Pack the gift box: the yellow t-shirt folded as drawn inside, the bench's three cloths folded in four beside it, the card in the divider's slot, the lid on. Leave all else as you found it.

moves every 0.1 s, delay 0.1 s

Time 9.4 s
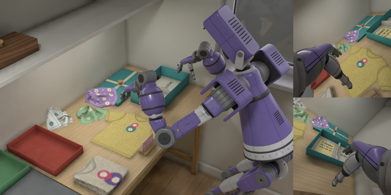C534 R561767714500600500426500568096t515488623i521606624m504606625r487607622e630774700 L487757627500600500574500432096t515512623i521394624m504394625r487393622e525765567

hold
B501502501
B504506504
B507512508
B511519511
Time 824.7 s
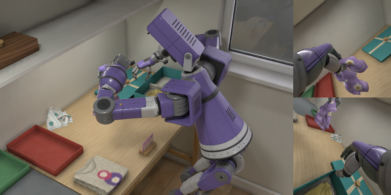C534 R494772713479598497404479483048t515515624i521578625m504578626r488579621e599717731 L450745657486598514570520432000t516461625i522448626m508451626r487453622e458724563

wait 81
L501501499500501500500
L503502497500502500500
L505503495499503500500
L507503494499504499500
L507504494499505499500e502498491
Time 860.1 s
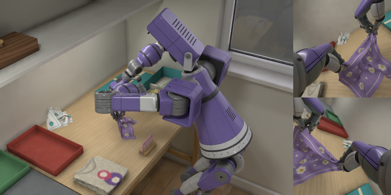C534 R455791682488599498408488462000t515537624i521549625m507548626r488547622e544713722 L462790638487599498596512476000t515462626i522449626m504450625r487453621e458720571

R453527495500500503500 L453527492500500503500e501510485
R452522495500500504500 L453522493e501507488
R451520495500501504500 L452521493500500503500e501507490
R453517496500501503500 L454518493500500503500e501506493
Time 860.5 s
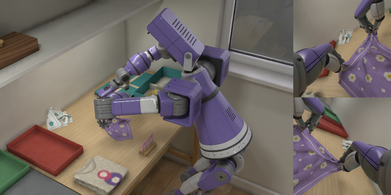C534 R436802679484599497409484462000t515537624i521549625m507548626r488547622e529725710 L443801636484599497596515475000t515462626i522449626m504450625r487453621e458723565

R458513496500501503500 L459514494500500503500
R468510497 L468510495
R476507498501500502500 L476506496500500502500
R487504499501500502500 L486502497
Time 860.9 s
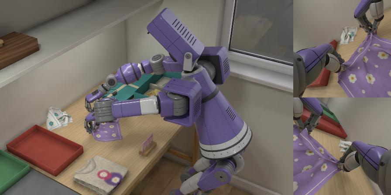C534 R419808677481598497409481463000t515537624i521549625m507548626r488547622e519740694 L426808633481598497595518475000t515462626i522449626m504450625r487453621e458726563

hold
hold
hold
hold
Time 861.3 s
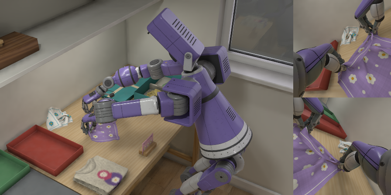C534 R416809676480598497409480463000t515537624i521549625m507548626r488547622e517743688 L423808633480598497595519475000t515462626i522449626m504450625r487453621e458726563

R500500501500500500500
R501498501 L500499499
R504491500500500499500 L503492499500500498500
R508484500500500497500 L509484499500500497500
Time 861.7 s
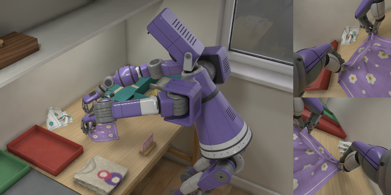C534 R416808676480598497409480463000t515537624i521549625m507548626r488547622e517743689 L423808633480598497595519475000t515462626i522449626m504450625r487453621e458726563

R520479500501500495500 L521479499501500495500e500485492
R532480498501500494500 L533481499501500494500e500486492
R544487498501500493500e519457537 L542488499501500493500e500491495
R550500496500500492500e518462529 L547499500500500493500
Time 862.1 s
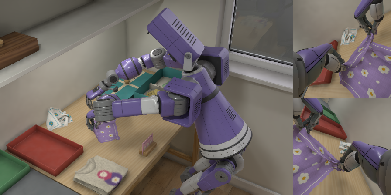C534 R426800676486599499408486463000t515537624i521549625m507548626r488547622e521732700 L433800632487599499596513476000t515462626i522449626m504450625r487453621e458721560

R549514494500500492500e516474520 L545513501500500493500
R542525492500500493500e512494513 L539525502500500494500
R530527491500500495500e509509508 L527527502501500496500
R517521493500500497500 L514520502501500498500
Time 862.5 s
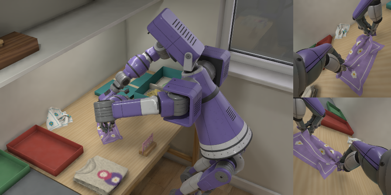C534 R443805674494600500407494463000t515537624i521549625m507548626r488547622e527722709 L449805633495600499597505476000t515462626i522449626m504450625r487453621e458724562

R508511496 L505511501
R503504498
L500500500
hold
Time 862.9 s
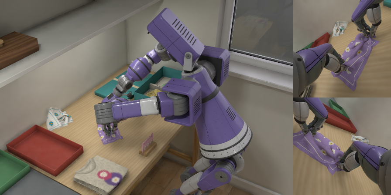C534 R448811672496600500407497463000t515537624i521549625m507548626r488547622e528725710 L453811633497600500597503476000t515462626i522449626m504450625r487453621e459728563

hold
R499511496 L504511500
R498521493499500500500 L508520500501500500500
R499518494 L507517500
R499505498 L502505500
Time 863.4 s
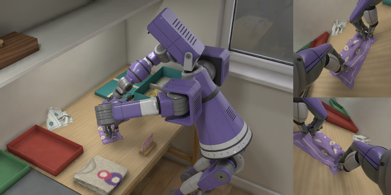C534 R447816670497600499407497463000t515537624i521549625m507548626r488547622e527728708 L455815633497600500597503476000t515462626i522449626m504450625r487453621e459731564

L500501500
hold
hold
hold
R498502516 L500501499
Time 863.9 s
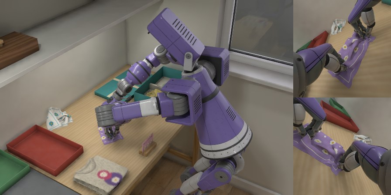C534 R447816670496600499407496463000t515537624i521549625m507548626r488547622e527729708 L455816633496600501597504476000t515462626i522449626m504450625r487453621e459732565

R496502528
R497502525 L500501499
hold
hold
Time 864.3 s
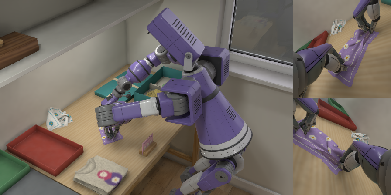C534 R446816677496600498407496463000t515537624i521549625m507548626r488547622e529730709 L455816633496600501597504476000t515462626i522449626m504450625r487453621e459732564

hold
hold
hold
R503499503 L503498499
R506497503 L506495500
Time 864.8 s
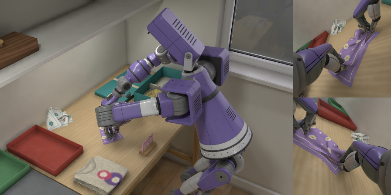C534 R446816677496600498407496463000t515537624i521549625m507548626r488547622e529730709 L455816633496600501597504476000t515462626i522449626m504450625r487453621e459732564

R505497502
hold
hold
R500500502
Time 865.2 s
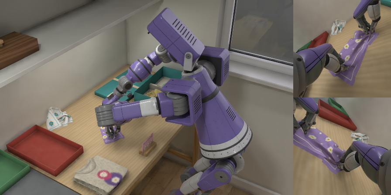C534 R447815677497600498407496463000t515537624i521549625m507548626r488547622e530728710 L457815633496600501597504476000t515462626i522449626m504450625r487453621e459732565

hold
Rt504533484i498482491m498490494 L501500500i497521490
R501500502t503522491i499491496m497497497r499506501 Lt503475489i498511495m500502497r500494501
Rt501501498i500510501m498512500r499516501 L501500500t501498497i499493499m500489500r499486501
R501499502t500485500i500520500m499525502r500523500 L501499500t500515499i500482500m500480501r499478501
R501499501t500481501i499520500m500521500r500519500 L502499500t500520500i500480499m500484500r501484500
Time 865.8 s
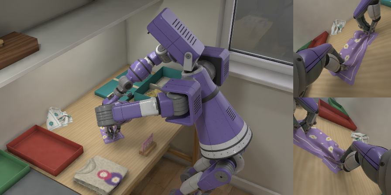C534 R448815677497600498407496463000t515539624i522552626m504551625r487554623e530728711 L457815634497600501597504476000t515460624i521446626m504446625r487447622e459732565

R502500500i499516499m500513499r501510499 Lm500487500
R502500500t500494500i500506499r501504499 L501500500t500507500i500494500m500495500r501494499
Ri500502500 L501500500
R501500500r500501500 L502500500
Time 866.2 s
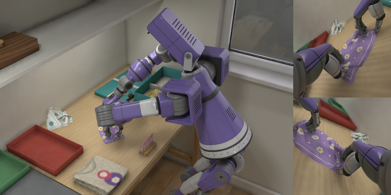C534 R448815678497600499407496463036t515521624i521572625m504572625r487572622e530728711 L458815633497600501597504476037t515479624i521427625m504428625r488430622e459732565

R502500500
L502500501
hold
R501500500
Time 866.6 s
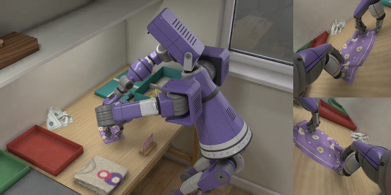C534 R449815678496600499407496463036t515521624i521573626m504572625r488573622e530728711 L458815633496600501597504476037t515479624i521427626m504427625r488427621e459732565

hold
hold
R501483501e501484504 L501483499500501500500e498487496
R503466502500502500500 L503466498500502500500e497477491
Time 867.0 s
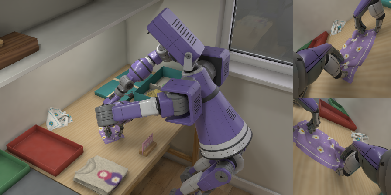C534 R449815678497600499407496463037t515521624i521573626m504572625r488573622e531728711 L459815634497600501597503476037t515479624i521427626m504427625r488427621e459732565

R504458504500506500500 L502459498500506500500e498472486
R506465504500510500500 L501465498500510500500e500476482
R505472504500512500500 L498472497500512500500e501478478
R503476503500512500500 L497477496500512501500
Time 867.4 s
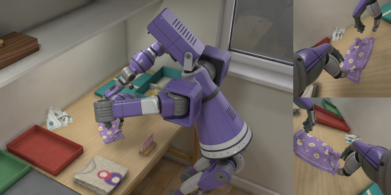C534 R451799679496600499404496472037t515521624i521573626m504572625r488573622e534716715 L459799633496600502594504466037t515479624i521427626m504427625r488427621e458723560

R503482503500512500500 L496483494500512501500
R503488503500512501500 L495488493501512500500
R501494502500510501500 L495493493501510500500
R500498501500506501500 L497497495500506500500
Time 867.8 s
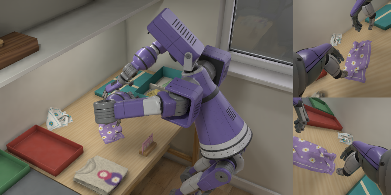C534 R452793681495600500401495487037t515521624i521573626m504572625r488573622e537714718 L458793631496600503588505452037t515479624i521427626m504427625r488427621e460717550

R500500500500503500500 L498500497500503500500
hold
L500500500
hold
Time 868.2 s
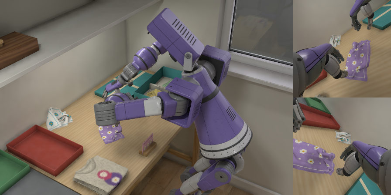C534 R452792681495600500400495493037t515521624i521573626m504572625r488573622e538714718 L457792629496600503585505447037t515479624i521427626m504427625r488427621e461716546

Rt500497500i500503500m500503500r500503500 L500500501t500502500i500498500m500498500r500498500
R504501497499503500500t500495500i500504500m500505500r500505500 L495501503500503500500t500504500i500495500m500495500r500495500
R508501493499507500500i500504500 L490501506500507499500t500504500
R512502490498511500500 L484501509501511499500
R513502487498514500500 L481502511502514498500e501493498
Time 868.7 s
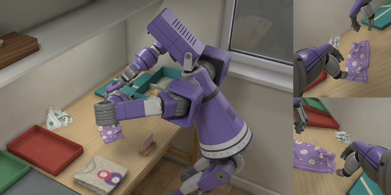C534 R454793680495600499400495498044t515517624i521576626m504577625r487577622e538715718 L455792631497600503582505443044t515482624i521423626m504423625r488423621e461716546

R514503486498516500500 L480503512502516498500
R513503485498517501500 L480503513502517498500
R512505486498517501500 L482504512502516498500
R510505486497517500500e491509493 L484505510502516498500e499501505
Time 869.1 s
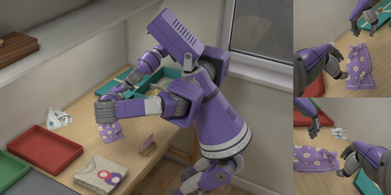C534 R458793675494600498402495517046t515516624i521577626m504577625r488578622e539720719 L448793635500600505570504429046t515483624i521422626m504422625r488422621e461713547

R507506487497517500500e489508491 L487505509502517498500e498503505
R504507488498516500500e487510489 L489506508502517498500e498500508
R502508489499516501500e486512488 L491508508501517498500e497497514
R500509490499517501500e485513486 L492508509501517498500e496500516
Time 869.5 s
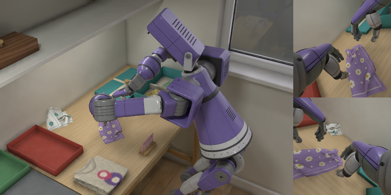C534 R462795669492600495409495541046t515516624i521577626m504577625r488578622e535724715 L442795639505600507551504414046t515483624i521422626m504422625r488422621e460713550

R499511489499517501500e484514484 L493510510501517498500e497512512
R499513488499517501500 L495512511501517498500e498527507
R498514488499517501500 L499514511501517498500
R497515488499517501500 L501516511501517498500
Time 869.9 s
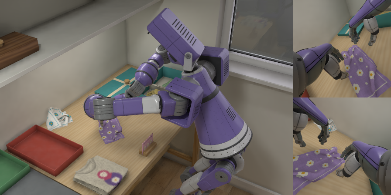C534 R462800664489599496423494564046t515516624i521577626m504577625r488578622e528730709 L439800644510599507527504404046t515483624i521422626m504422625r488422621e459718555

R496515489499515501500 L502515511501516498500
R495514490499513501500 L502514510501515498500
R496512492499511501500 L503512508500512499500
R497509494500508501500 L502509505500508500500
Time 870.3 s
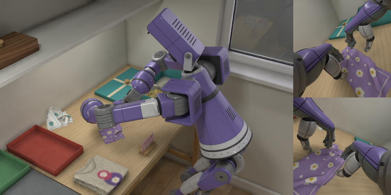C534 R461805660487599497438495578046t515516624i521577626m504577625r488578622e523738700 L440805648514599505506504400046t515483624i521422626m504422625r488422621e459731560

R499505496500504500500 L501505503500504500500
L501502501
hold
R500500500
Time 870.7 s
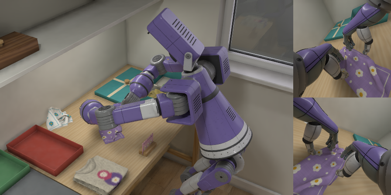C534 R460809658487599497446495584046t515516624i521577626m504577625r488578622e521740697 L440808650516599504496504400046t515483624i521422626m504422625r488422621e460734563

hold
R500503500 L499503500
R500506500 L500506500
R500510500e499502497 L500510500
R500512500 L500512500
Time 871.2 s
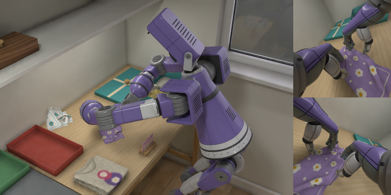C534 R460810658487599497445495584046t515516624i521577626m504577625r488578622e521741697 L440810650516599504496504400046t515483624i521422626m504422625r488422621e460735563

R499514500 L501514500
R500514500 L501513500
R500510500 L500510500
R500506500 L500506500
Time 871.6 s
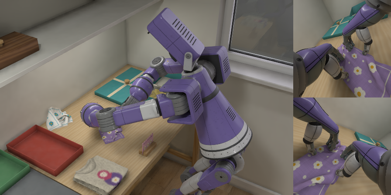C534 R459815658487599497445495584046t515516624i521577626m504577625r488578622e521743695 L441815650516599504496504400046t515483624i521422626m504422625r488422621e460738565

R500503500 L500504500
hold
Lr500500501
Rt501500501 L500502500
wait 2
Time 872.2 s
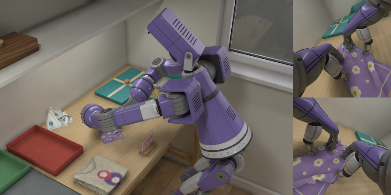C534 R459816658487599497445495584046t515517624i521577626m504577625r488578622e522744695 L441816650515599504497504400046t515484624i521422626m504422625r488422622e461739565

hold
Rt500505500i500495500m500495500r500495500 Lt500495500i500506500m500505500r500506499
hold
R499503501t500505500i500494500m500495500r500495500 Li500506500m500505500r500506500
Rt500505500i500494500m500495500r500495500 Lt500496500i500506500m500505500r500505500
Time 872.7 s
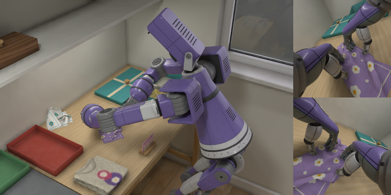C534 R460816657487599497445496584039t515519625i521573626m504573625r488573622e522744695 L441816650515599504497504400039t515481624i521428626m504427625r488427621e461739565

Rt500505500i500494500m500495500r500495500 Li500506500m500505500r500505500
Rt500505500i500494500m500495500r500495500 Lt499496500i500506500m500505500r500505500
Rt500506500i500494500m500495500r500495500 Lt499496500i500506500m500505500r500505500
Rt500506499i500494499m500495500r500495500 Lt499495500i500506500m500505500r500505500
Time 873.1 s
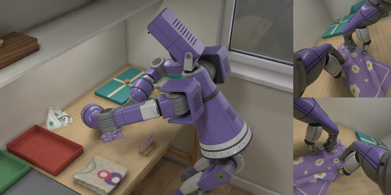C534 R459816658487599497445496584029t515522625i521566626m504567625r488567622e522744695 L441816650515599504497504400030t515478624i521435626m504433626r488433622e461739565

Rt500507499i500494499m500495500r500495500 Lt500495500i500507500m500506500r500505500
Rt500506500i500495500m500495500r500495500 Lt500495500i500507500m500506500r500505500
Rm500495500r500495500 Lt500495500i500507500m500506500r500505500
Rt499504500i500496500m500495500r500495500 L500502500t500495500i500507500m500506500r500505500
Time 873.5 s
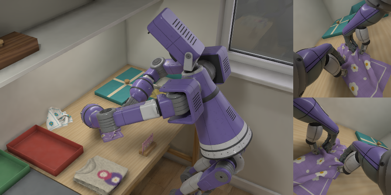C534 R459816658487599497445495584017t516528624i521559625m504562625r488562622e522744695 L440816650515599504496504400019t515474625i521442626m504439626r488439622e461739565

Rt499506500i500495500m500495500r500495500 Lt500494500i500507499m500506500r500505500
Rt499506500i500495500m500495500r500495500 Lt499494500i500508498m500506500r500505500
Rt499506500i500495500m500495500r500494500 Lt499494500m500506500r500505500
Rt499506500i500494500m500495500r500494500 Lt499492500m500506500r500505500
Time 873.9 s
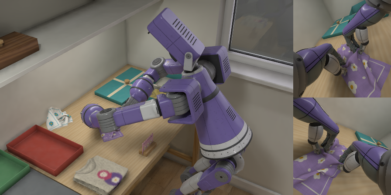C534 R459816658487599497445495584005t516534625i521554626m504555625r487555622e522744695 L440816650515599504497505400007t516470625i521450625m504446626r488446622e461739565

Rt499506500i500494499m500495500r500494500 Lt499495499i500501500m500502499r500506500
Rt499507499m500495500r500495500 Lt501481494i499509496m500506497
Rt500505499m500499500 Lt502471488i498515493m500508495
Rt501517494i499490496m500496498 Lt504464483i497520490m501511495
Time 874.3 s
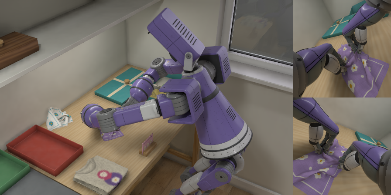C534 R459816658486599497445495584000t515536626i521550626m504550626r487548622e522744695 L440816650515599504497505400001t516466625i522452625m504449625r488452622e461739565

Rt503529488i498483493m501493496
Rt504537482i497478489m501490494
hold
hold
R500503501i497479490 L500502500
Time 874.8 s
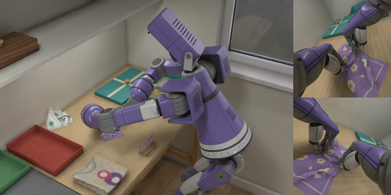C534 R459816658487599497445495584000t516537625i522549625m505550625r487547622e522744695 L440816650515599504497504400000t516466625i521451625m506451625r488453622e461739565

hold
L499502501
R500503502m500490495
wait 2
R500503502
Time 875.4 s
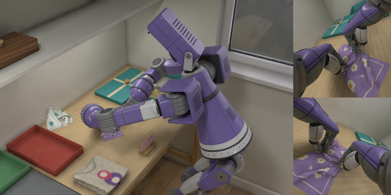C534 R459816658486599497445495584000t516537625i521550625m504550625r487547622e522744695 L440816650516599504497504400000t516466625i521451625m506451625r488453622e461739566

L500502501
hold
R500503502
L499502501
R500503503
hold
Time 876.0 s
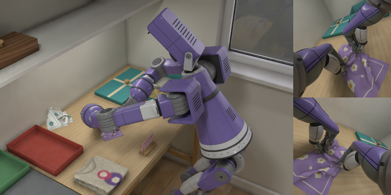C534 R459816658486599497445495584000t516538625i521550625m503548625r487547622e522744695 L440816650515599504497504400000t516466625i521451625m506451625r488453622e461739566

hold
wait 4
R500498502 L500498501
R500493502 L500493500e498492498
R499486501 L500486500e497488497
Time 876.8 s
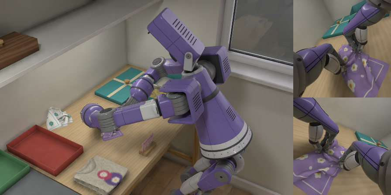C534 R459816659487599497445495584000t516538625i521550625m503548624r487547622e522744696 L440816651516599504497504400000t516466625i521451625m506451625r488453622e461739566

R500482500 L500481500e497487495
R500480500e498487504 L500479500e497487495
R500479500e498486504 L500479500e498487495
R500479500e499487504 L500478500e498487495
